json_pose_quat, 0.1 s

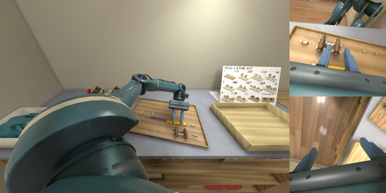R 479 -95 334, 0 0 -100, 0 100 0, 110. L 440 290 65, -58 -58 -57, -70 71 0, 32. Base. Head 57 34. Camera 77 74 497, 45 69 -56, 84 -54 0
{"right": {"position": [0.479, -0.095, 0.334], "rotation": [0.000, 0.000, -1.000, 0.000], "gripper": 0.110}, "left": {"position": [0.440, 0.290, 0.065], "rotation": [0.427, 0.337, -0.820, 0.176], "gripper": 0.032}, "base": [0.000, 0.000, 0.000], "head": [1.000, 0.600]}

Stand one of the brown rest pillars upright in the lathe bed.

{"left": {"position": [0.428, 0.279, 0.050]}}
